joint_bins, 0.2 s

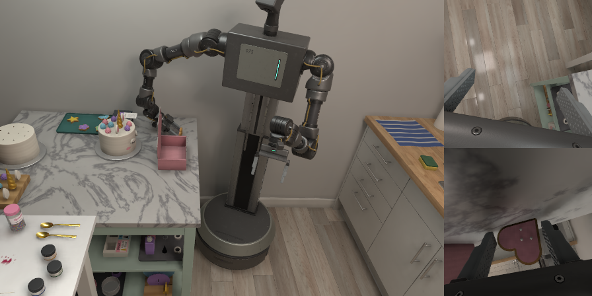R joints -13 68 -57 77 -41 38 155, 52 -433 841, -19 77 -61, -98 -19 6, 61. L joints 17 6 -22 124 -1 -107 24, 521 169 1098, 53 0 -85, 1 -100 0, 110. Torso joints 941. Base. Camera 1569 238 1953, -78 -20 -59, -32 94 10

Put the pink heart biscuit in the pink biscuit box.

128 128 128 127 128 128 128 135 128 128 128 128 128 128 128 255 128 128 128 128
